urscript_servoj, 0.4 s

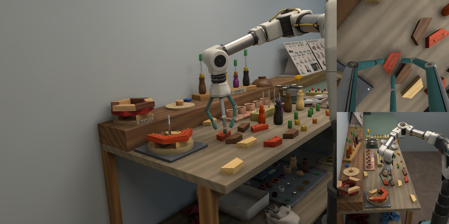R joints 102 48 -116 100 -92 78 47, 504 -241 48, 1 -15 -99, -100 -8 0, 59, tips 0 -36 199, 31 18 199, -30 18 199. Torso joints 380. Base. Camera -88 832 403, 62 -75 -22, -78 -62 -7
servoj([1.7857, 0.8342, -2.0267, 1.7394, -1.6119, 1.3543, 0.8200])
rq_move(170)
set_thumb([0.000, -0.036, 0.199])
set_index([0.031, 0.018, 0.199])
set_middle([-0.030, 0.018, 0.199])
set_torso([0.380])
set_base([0.000, 0.000, 0.0000])

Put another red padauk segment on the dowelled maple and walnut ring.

servoj([1.7402, 0.8223, -2.0357, 1.7198, -1.6424, 1.3159, 0.8267])
rq_move(169)
set_index([0.030, 0.019, 0.199])
set_middle([-0.031, 0.019, 0.199])
